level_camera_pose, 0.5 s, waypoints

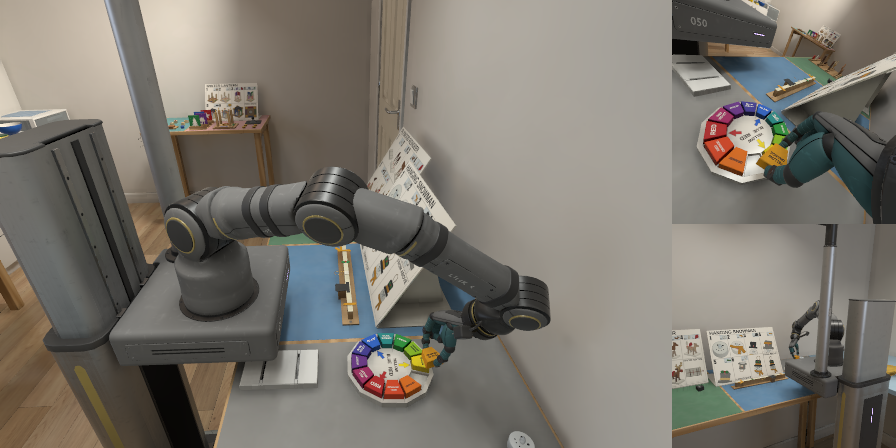R 167 531 479, -30 94 -14, -31 4 95, 16, tips 13 18 104, 13 57 105, 5 38 53. Base. Camera 1386, -1 47 88, 100 2 0
R542633370470594486469504595016t500500500i500500500m500500500 B500500500

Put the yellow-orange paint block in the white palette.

R537638370482595475418500558001t501514497i502487496
